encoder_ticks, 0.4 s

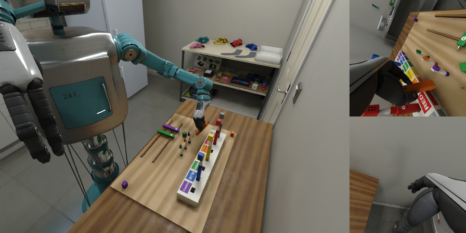R joints 105 12 -53 67 54 -107 42, 565 -100 554, 0 0 -100, 100 0 0, 96, tips 15 -12 123, 21 106 124, 4 106 125. L joints -21 52 26 103 85 -65 -79, 360 466 130, 30 16 -94, -46 89 1, 8, tips 15 -30 124, 17 -60 125, 7 -45 63. Torso joints 443. Base. Camera 840 -67 732, -64 47 -61, 58 82 3
3248,2180,1445,2806,2667,834,2523,96,15,-12,123,21,106,124,4,106,125,1813,2644,2339,3216,3020,1303,1147,8,15,-30,124,17,-60,125,7,-45,63,443,0,0,2048

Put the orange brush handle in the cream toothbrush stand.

3248,2181,1446,2807,2667,834,2524,96,15,-12,123,21,106,124,4,106,125,1886,2581,2259,3231,2889,1463,1082,0,17,-47,119,19,-45,119,7,-45,63,443,0,0,2048
